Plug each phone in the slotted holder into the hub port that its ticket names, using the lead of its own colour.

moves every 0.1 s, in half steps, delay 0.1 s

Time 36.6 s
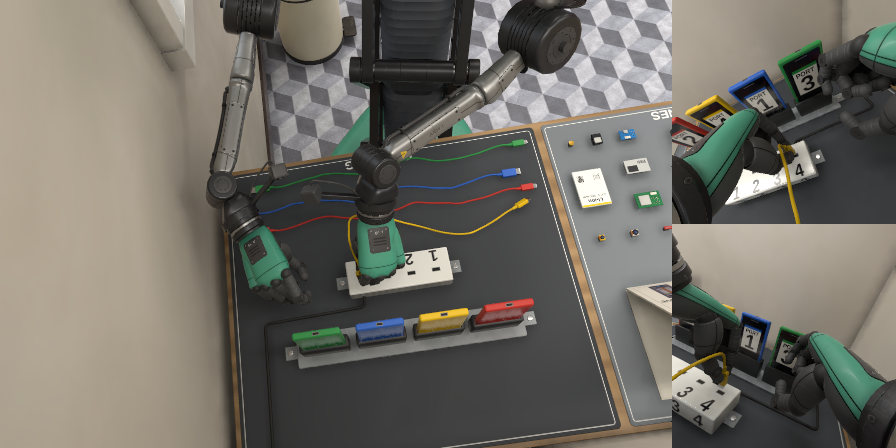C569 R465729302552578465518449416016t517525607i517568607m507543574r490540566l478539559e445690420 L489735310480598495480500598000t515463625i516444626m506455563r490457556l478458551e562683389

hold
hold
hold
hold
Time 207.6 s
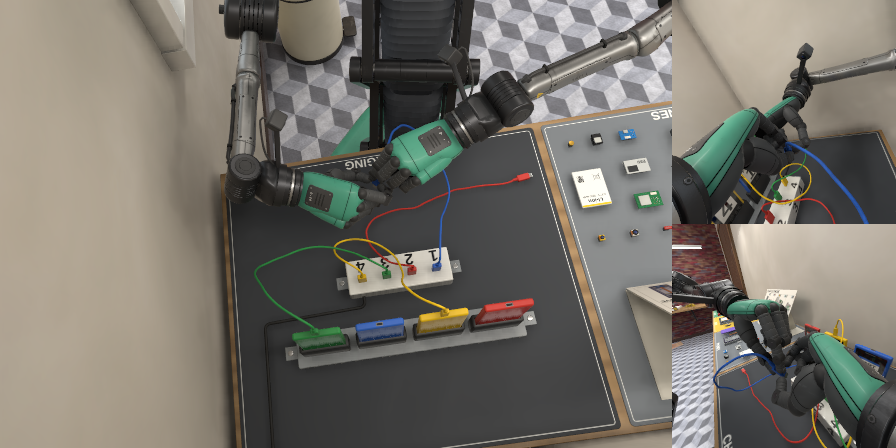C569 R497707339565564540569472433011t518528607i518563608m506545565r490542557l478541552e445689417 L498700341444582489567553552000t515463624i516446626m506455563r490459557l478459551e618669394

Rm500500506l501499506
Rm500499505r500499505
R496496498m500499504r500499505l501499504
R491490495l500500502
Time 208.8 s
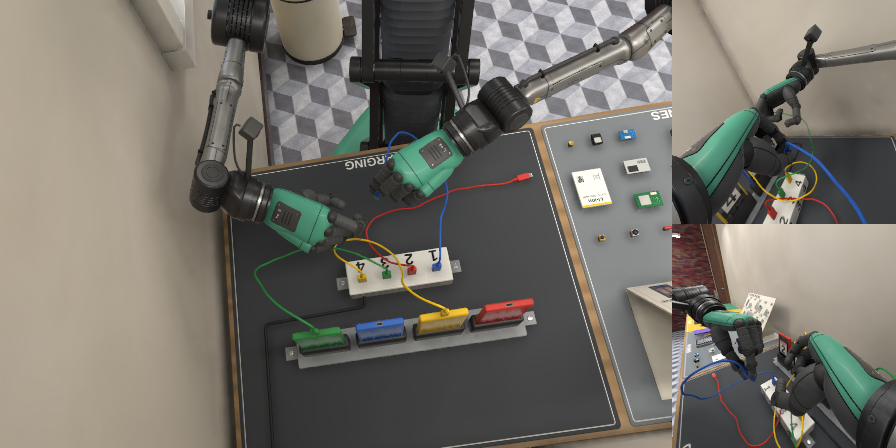C569 R486699322566572523561466429013t518527607i517566608m506543574r490540566l478539559e442685409 L498700334444582489560549563000t515463624i517446626m506455562r490457556l478459551e615673395

R470486414473526511500 L500498436520468502500
R470486414471526511500 L500500436520468504500
R470488414471526511500 L500500436520468504500
R470488414471526509500 L500500436520468502500
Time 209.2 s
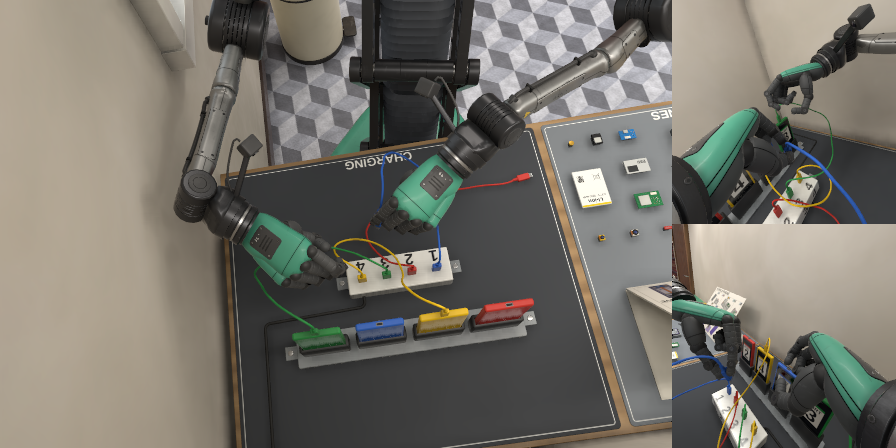C569 R480697304562578497552456426013t518527607i517566608m506543574r490540566l478539559e442682404 L498700321444582490543539581000t515463624i517446626m506455562r490457556l478459551e605679395

R470488414471526509500 L500498436520466502500
R472490416471526509500e504484476 L498498436518466502500e444510481
R477490422473524509500e498482476 L498498436518468502500
R478492434477522508500e500484478 L498496434520468502500
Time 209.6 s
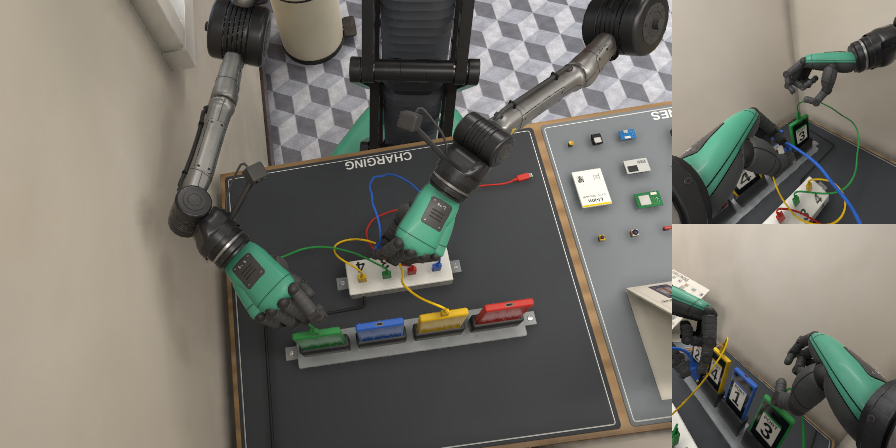C569 R473695285554579471542445428013t518527607i517566608m506543574r490540566l478539559e444679398 L497700308445583489522527594000t515463624i517446626m506455562r490457556l478459551e594682392

R483494451484516505500 L500498436520468504500
R491496471490510505500 L500500438518468502500
R497498486 L500506440518468502500e453482464
R500500496 L497510444518470502500e464472457
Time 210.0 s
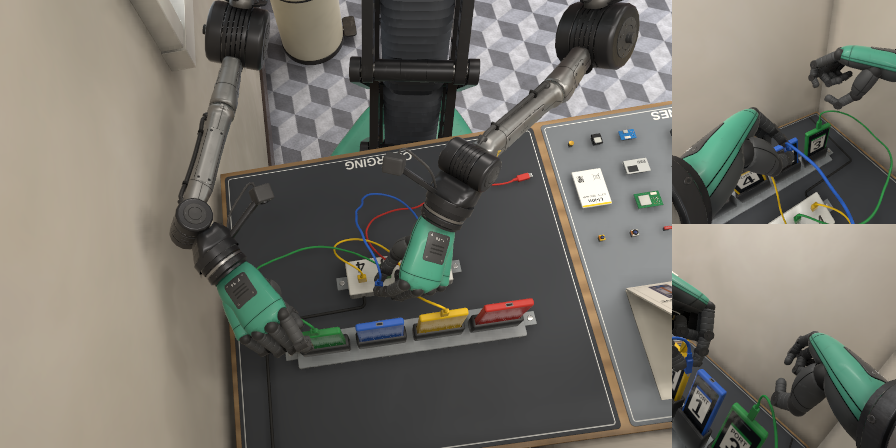C569 R470694276548578460538440429013t518527607i517566608m506543574r490540566l478539559e444676394 L497700296446583489503515599000t515463624i517446626m506455562r490457556l478459551e583681386

R500500500498500500500 L498514452516474503500e474470458
L499514462514478501500e481472466
L500510474510484501500t503490497e484480477
L501506484506490501500
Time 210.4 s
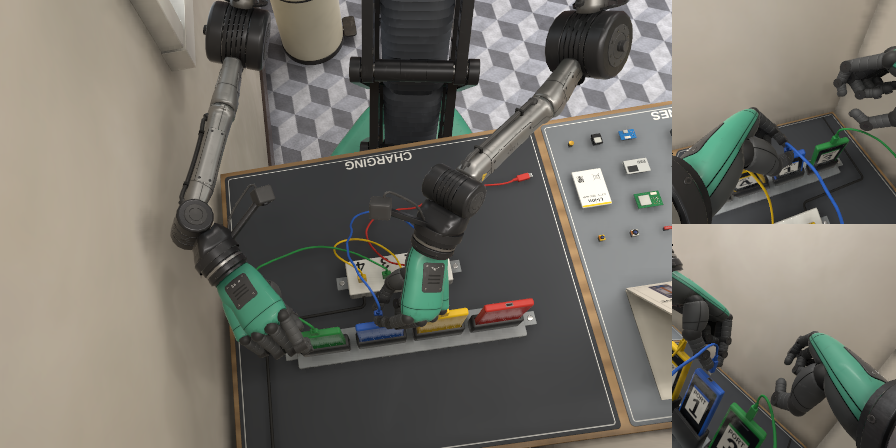C569 R470694276547578458538439430013t518527607i517566608m506543574r490540566l478539559e444676394 L497703286446584489484503599000t515463624i517446626m506455562r490457556l478459551e576676378

hold
L500500498500498500500
hold
hold
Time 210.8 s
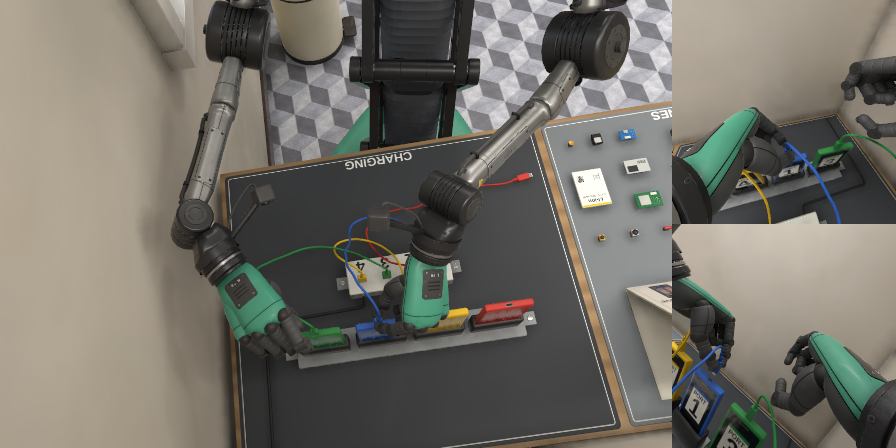C569 R470694276547578458538439430013t518527607i517566608m506543574r490540566l478539559e445676394 L497704283446584489479500598000t516463624i517446626m506455562r490457556l478459551e575674377

hold
hold
L502504502502502498500
L502508502502504498500
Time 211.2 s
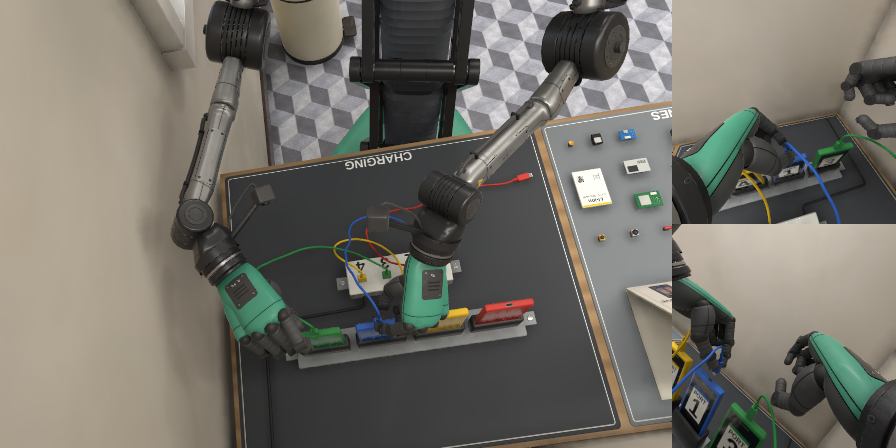C569 R470694276547578458538439430013t518527607i517566608m506543574r490540566l478539559e445676394 L497704283446584489479500598000t516463624i517446626m506455562r490457556l478459551e574674377

L502510500502506498500
L500512500502506496500
L500508500
L500506502
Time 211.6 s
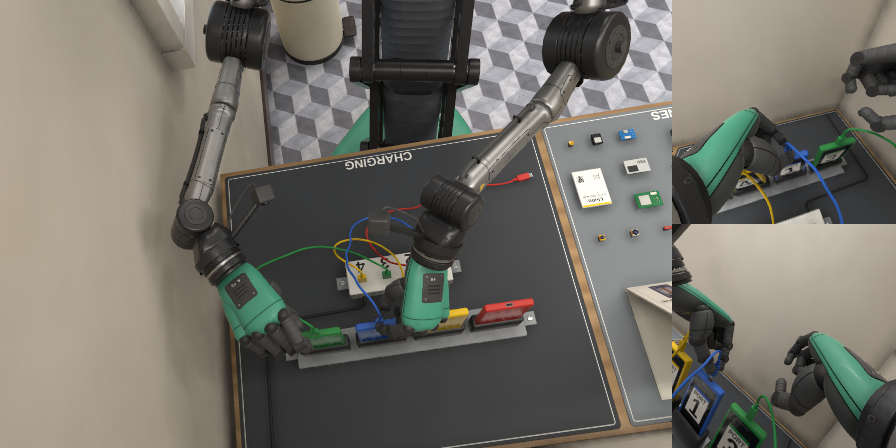C569 R470694276547578458538439430013t518527607i517566608m506543574r490540566l478539559e445676394 L497707284448585492483499599000t516463624i517446626m506455562r490457556l478459551e574674376

L500504502500496500500
L502504502
L500502502500502500500
L500504500500508500500
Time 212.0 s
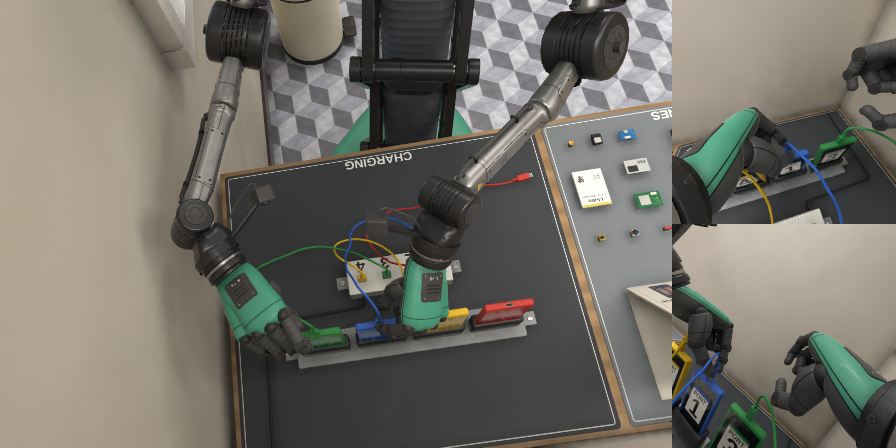C569 R470694276547578458538439430013t518527607i517566608m506543574r490540566l478539559e445676394 L497707284448585491481499598000t516463624i517446626m506455562r490457556l478459551e574674377

hold
L500506498
L500506500500496500500
L500506500500492500500
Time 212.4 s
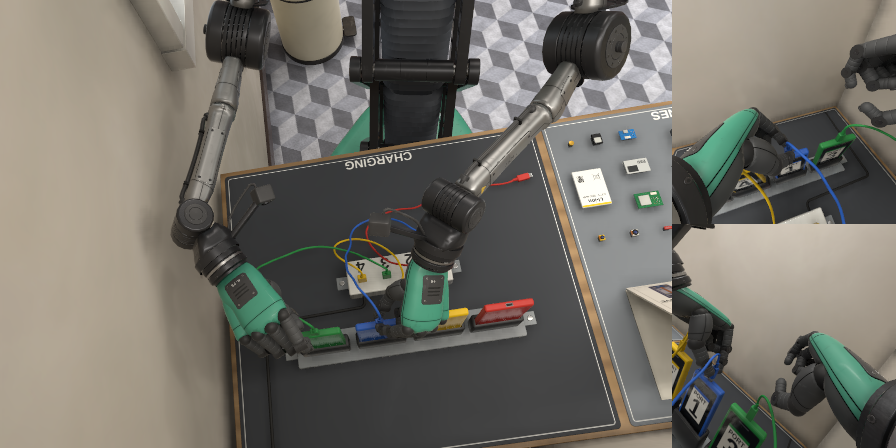C569 R470694276547578458538439430013t518527607i517566608m506543574r490540566l478539559e445676394 L497708284448585493485499599000t517463624i517446625m506455562r490457556l478459551e575674376

L500506502
L500508502500500500500
hold
hold
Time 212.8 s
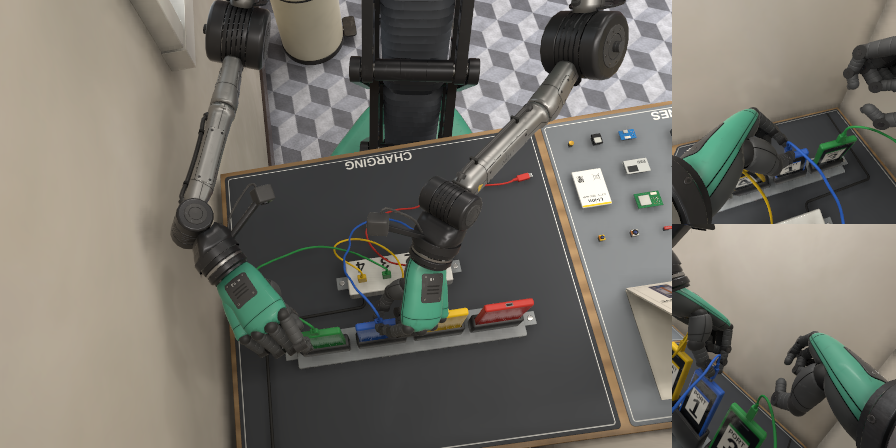C569 R470694276547578458538439430013t518527607i517566608m506543574r490540566l478539559e445676394 L497708284448585491482499598000t517463624i517446625m506455562r490457556l478459551e574674377

hold
L502510502t501483494i502516494m500500501r500500501
L502512502500502502500t502475490i504524489
L502514502500506504500t502475489i504524488
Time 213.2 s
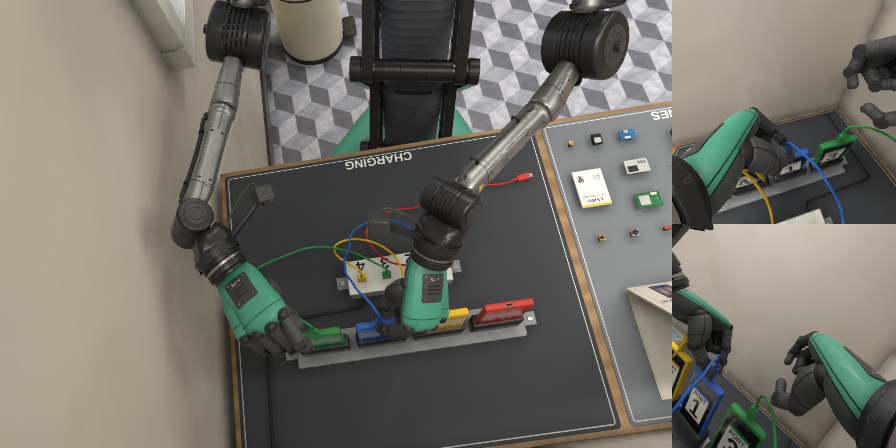C569 R470694276547578458538439430013t518527607i518566608m506543574r490540566l478539559e445676394 L497708284448585491483500598000t517463624i517446626m506455563r490457556l478459551e574674377

L504516502500508504500i504525488
L504518502502506504500r500500499
L502518502502504504500t501476490
L502518504502500502500
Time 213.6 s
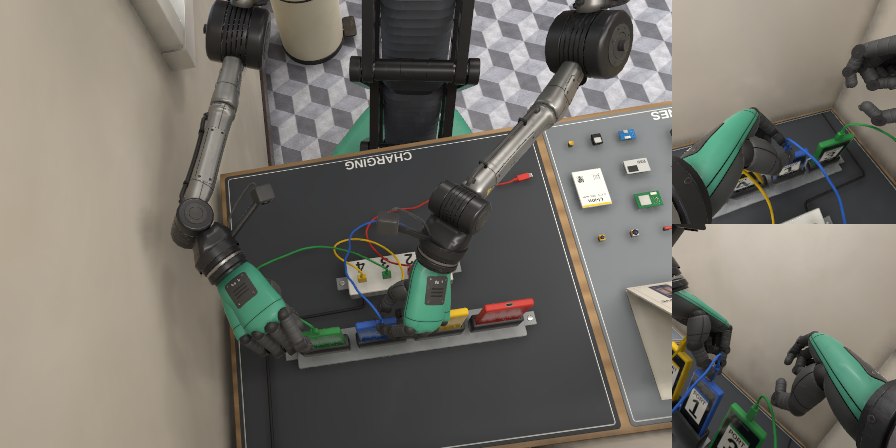C569 R470694276547578458538439430013t518527607i517566608m506543574r490540566l478539559e445676394 L497709284444583493487499599000t518461624i516446626m506455563r490457556l478459551e576675377

L502516504502496500500
L502516504
R500500498 L502516504502498498500
hold
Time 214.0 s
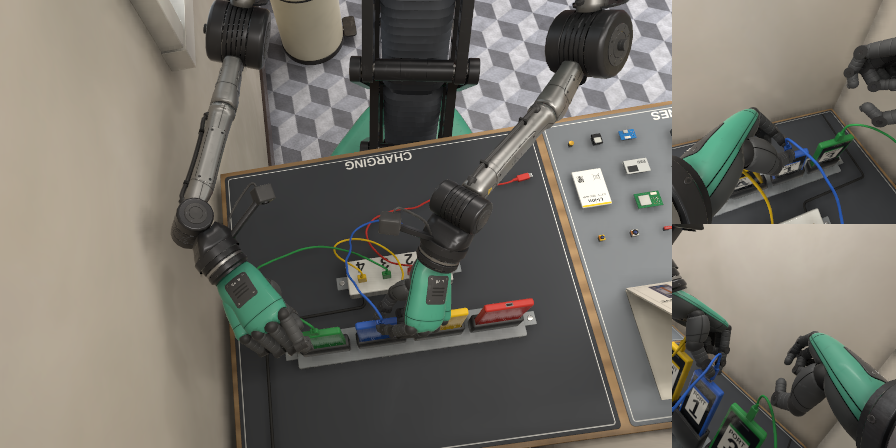C569 R470694276547577458538439430013t518527607i517566608m506543574r490540566l478539559e445676394 L497709284443582492486500599000t518461624i516445626m506455563r490457556l478459551e576675378

L502516502
Lt500478491i504524489m500500499
L500512502t500482493i504521491
L500510502t499484494i503518492
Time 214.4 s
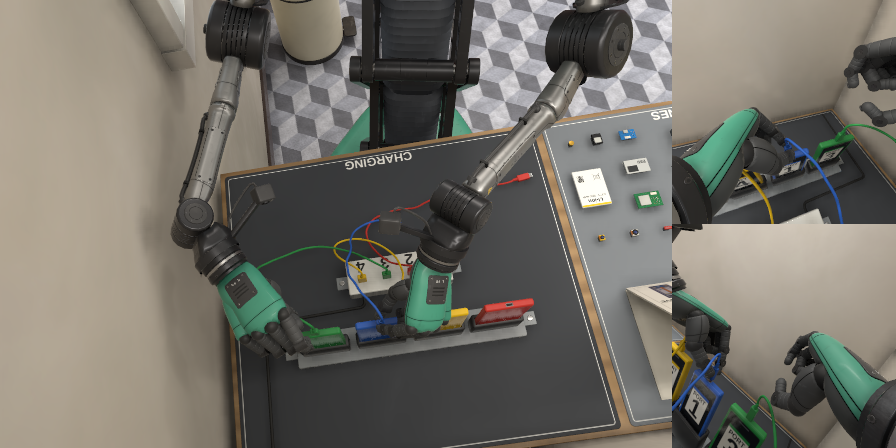C569 R470694276547577458538439430013t518527607i517566608m506543574r490540566l478539559e445676394 L498709284443582492486500599000t518461624i517445626m506455563r490457556l478459551e576675378

L500504500t499486495i502517493
L500498500t499487496i503515494
L500496500t499488496i502514495
L500494500t500488496
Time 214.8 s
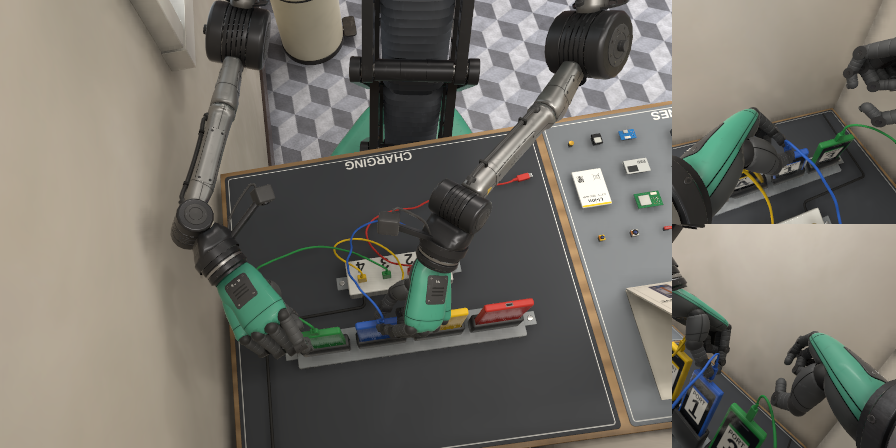C569 R470694276547578458538439430013t518527607i517566608m506543574r490540566l478539559e445676394 L497708284444582493486499599000t516462624i516445626m506455562r490457556l478459551e576675378

L500494500496502498500t500489496i502513495
L500496500490506497500
L502498502488506497500i502512496
L502500502492504497500
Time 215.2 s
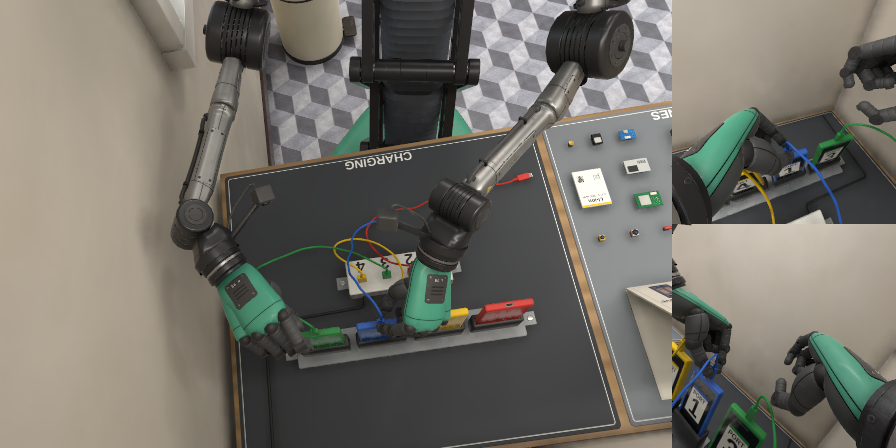C569 R470694276547578458538439430013t518527607i517566608m506543574r490540566l478539559e445676394 L497708284445583491487502599000t515463624i516446626m506455562r490457556l478459551e576675378

L502502502496498498500t501489497
L502502502498494498500
L500504502500502500500
L500506500500514500500
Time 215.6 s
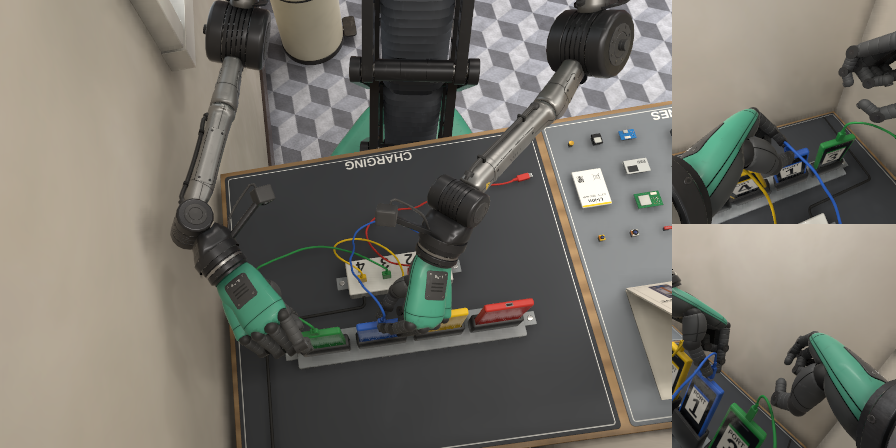C569 R470694276547578458538439430013t518527607i517566608m506543574r490540566l478539559e444676394 L498708284446583487487507599000t516463624i516445626m506455562r490457556l478459551e577676379

L500506496500514500500
L500508498
L500508500502492500500
L502510502502482500500
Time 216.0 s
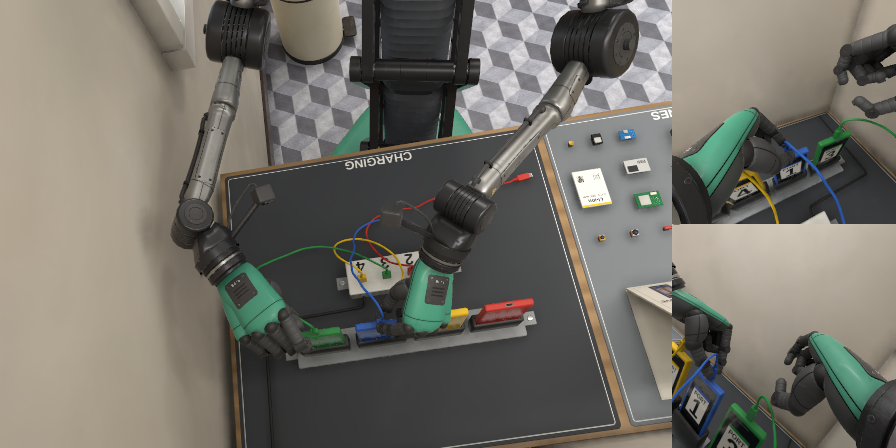C569 R470694276547578458538439430013t518527607i517566608m506543574r490540566l478539559e444676394 L498708284445583491494507600000t517463625i516446626m506455562r490457556l478459551e578675378

L502510504500488498500
L502512502500502498500
hold
hold
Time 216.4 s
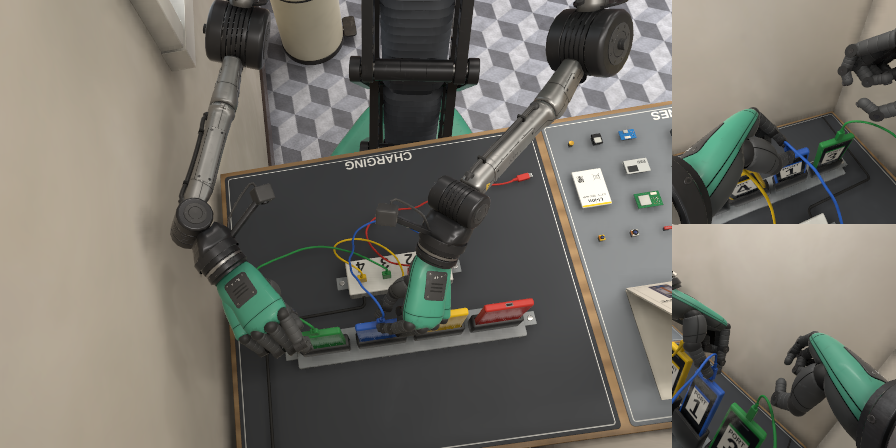C569 R470694276547577458538439430013t518527607i517566608m506543574r490540566l478539559e445676394 L498708284446583488488507599000t517463625i516446626m506455562r490457556l478459551e577676379

hold
hold
L500512502504500496500t500483494i503518493m500500501r499500501
L500512500505498491500t501475489i505526487
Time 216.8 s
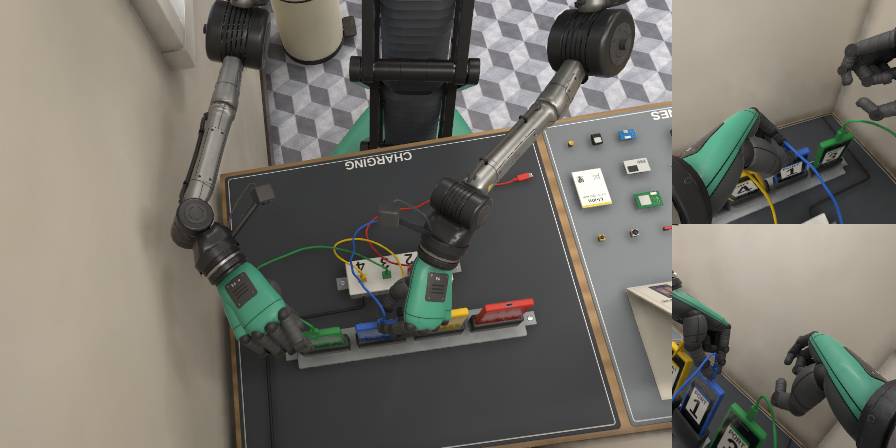C569 R470694276547577458538439430013t518527607i517566608m506543574r490540566l478539559e445676394 L498708284446583488489507599000t517463625i516446626m506455562r490457556l478459551e577676379

L498514500507502489500t501474489i505527487
L498514500507506489500r500499499
L498516500507506489500
L498516498505504489500
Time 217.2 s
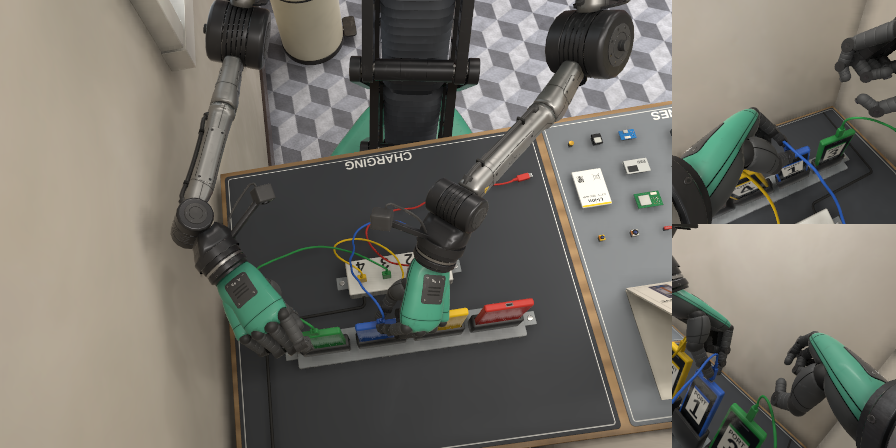C569 R470693276547577458538439430013t518527607i518566608m506543574r490540566l478539559e445676394 L498709284450586492492504600000t517462624i517446626m506455563r490457556l478459551e576674377

L498516500505500491500
L500516502504496496500
Le502500500
hold
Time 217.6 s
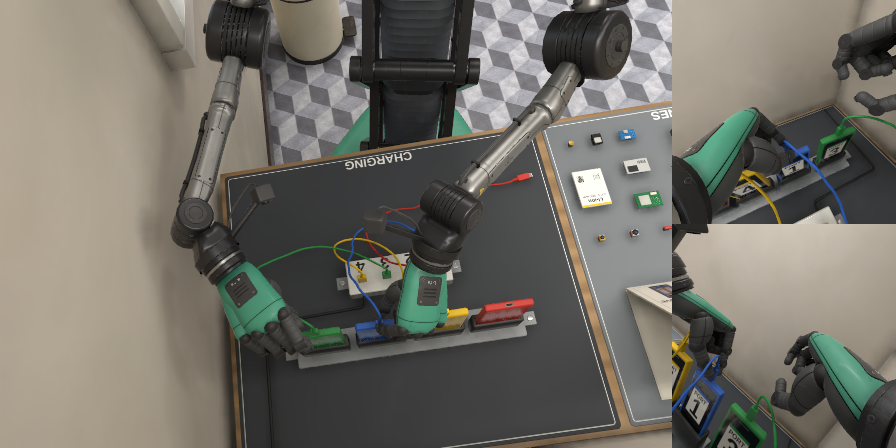C569 R470694276547577458538439430013t518527607i517566608m506543574r490540566l478539559e445676394 L497709284453588493492503600000t517462624i517446626m506455563r490457556l478459551e574673376

L502516500502498498500
hold
L502516502
hold
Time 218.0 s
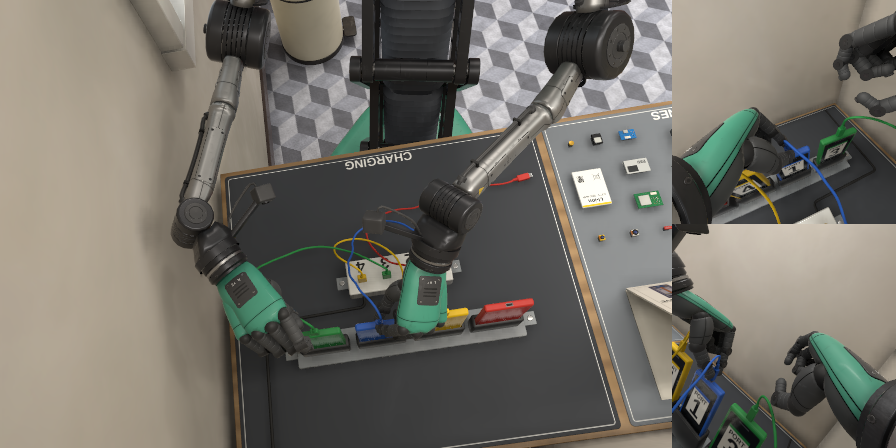C569 R470693276547577458538439430013t518527607i517566608m506543574r490540566l478539559e445676394 L497709283453588493491503600000t517462624i517446626m506455563r490457556l478459551e575673375

Lt500477490i504524488m500500499
L502514500t500480492i503521490
L502512500t500483493i503519492
L500506500t499485494i502517493
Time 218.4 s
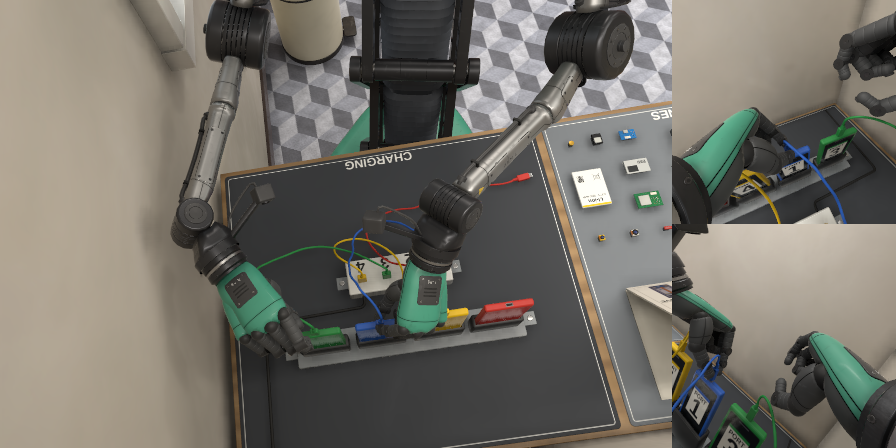C569 R470693276547577458538439430013t518527607i517566608m506543574r490540566l478539559e444676394 L497709283453588493491503600000t517462624i517446626m506455562r490457556l478459551e575673375

L500502500t499486495i502515494
L500496500t499487496
L500492500i502514495
L500490500t500488496i502513495
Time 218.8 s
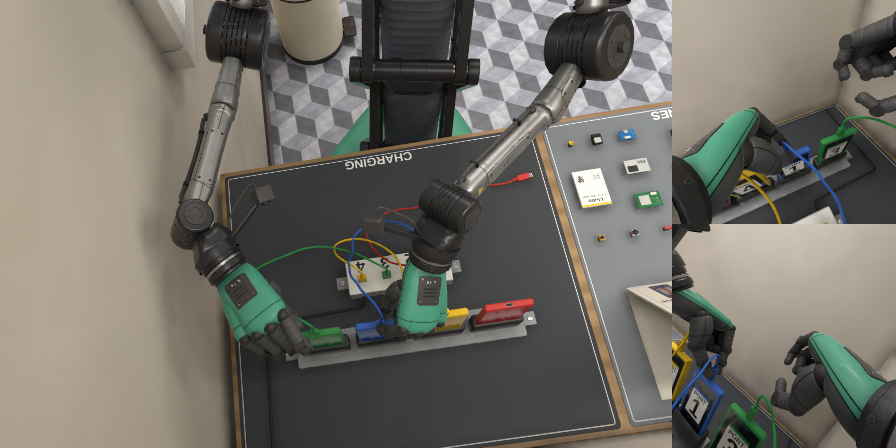C569 R470694276547578458538439430013t518527607i517566608m506543574r490540566l478539559e444676394 L497708283454589493491503600000t517463624i517446626m506455562r490457556l478459551e575673375

L498490500
L498490500496496496500
L498492502491494493500
L498494504491492491500
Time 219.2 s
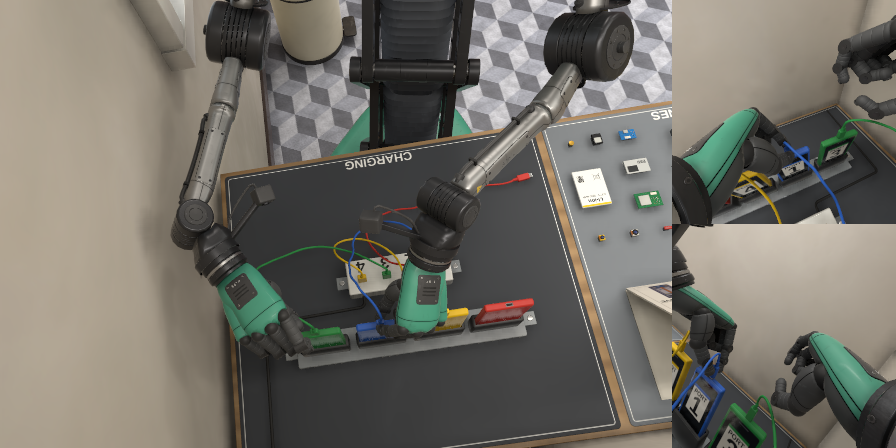C569 R470694276547578458538439430013t518527607i517566608m506543574r490540566l478539559e444676394 L497707283456589491489504599000t516463624i517446626m506455562r490457556l478459551e575672375

L500494502491492491500
L500496500493494495500
Li502512496
hold
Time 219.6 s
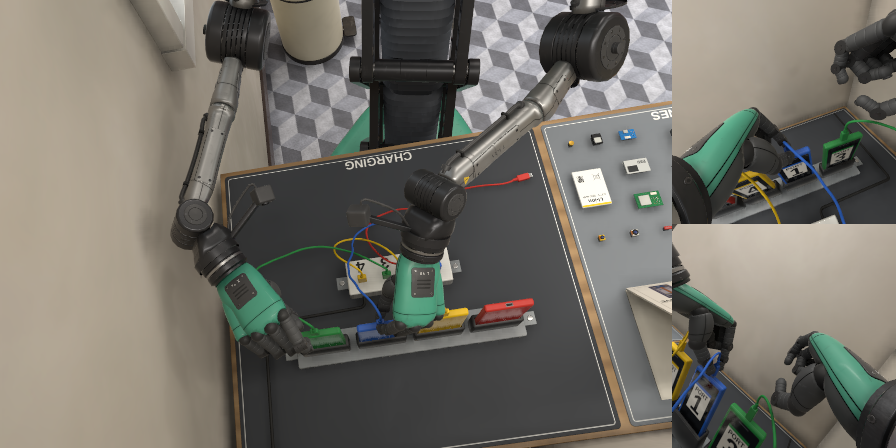C569 R470694276547578458538439430013t518527607i517566608m506543574r490540566l478539559e444676394 L497707283461591484485510598000t516463624i517446626m506455562r490457556l478459551e573673376

hold
hold
Lt501489497
L502498502
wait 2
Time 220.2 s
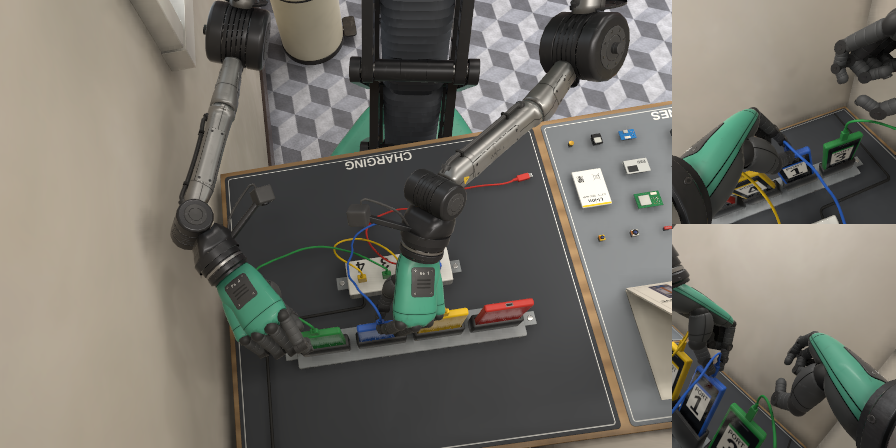C569 R470694276547578458538439430013t518527607i518566608m506543574r490540566l478539559e444676394 L498707283461591484485510598000t516463625i517445626m506455562r490457556l478459551e573673376

hold
L498496502
L496494504500498502500
L494494505500496504500
L496496502502496504500
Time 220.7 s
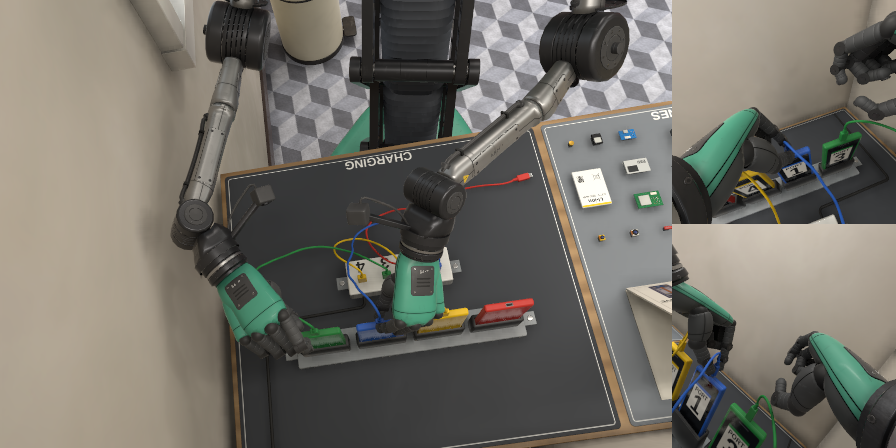C569 R470694276547578458538439430013t518527607i517566608m506543574r490540566l478539559e445676394 L497706284460590484484510598000t516463625i517445626m506455562r490457556l478459551e573673376

L498496502
L500496502500498500500t502489496
hold
hold
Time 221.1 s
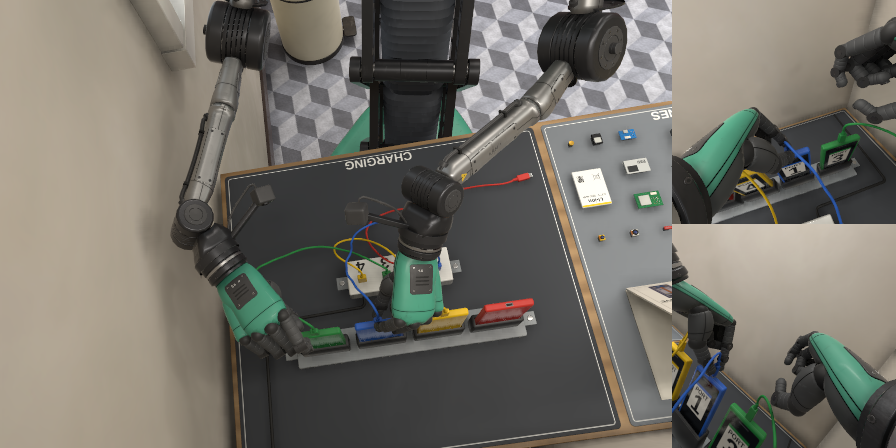C569 R470694276547578458538439430013t518527607i517566608m506543574r490540566l478539559e445676394 L497706284459590484482509598000t516463625i517445626m506455562r490457556l478459551e573674376

L500498500
L500502500500500502500t503482493i503519492m500500501r500500501
L502506500502498504500t504474489i504526487
L504512502505500506500i505527487
L504512502505508506500r500500499
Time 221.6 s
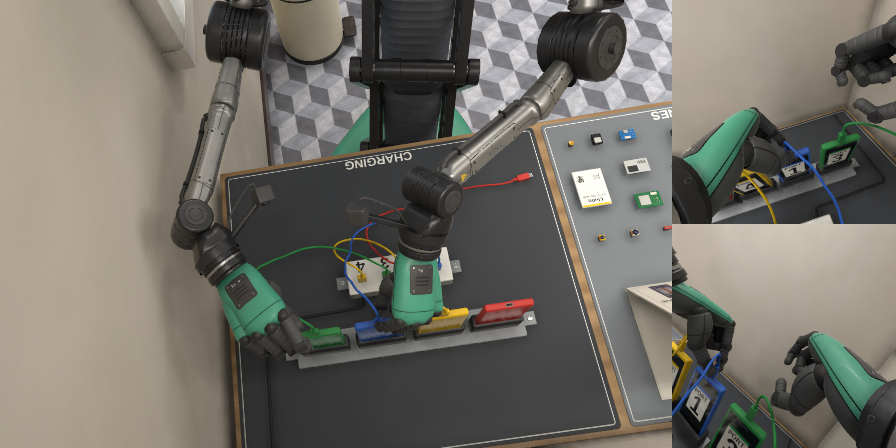C569 R470694276547578458538439430013t518527607i517566608m506543574r490540566l478539559e445676394 L497707284458590484481508598000t516462624i516446626m506455563r490457557l478459551e573674377

L504514502505510506500
L504512500505506506500
L504514500503498506500
L504512500502488502500
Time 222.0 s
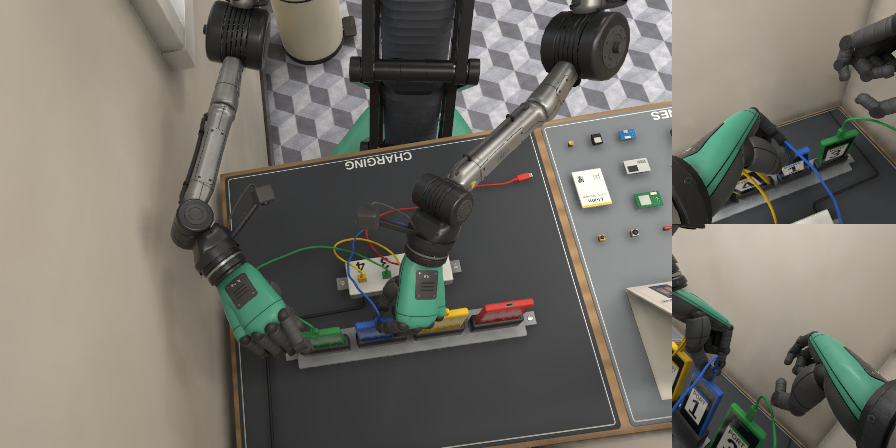C569 R470694276547578458538439430013t518527607i517566608m506543574r490540566l478539559e444676394 L497709284454588489486505599000t517462624i517446626m506455563r490457556l478459551e574674377

L504512502502486500500
L502512504
hold
L502510502502504498500
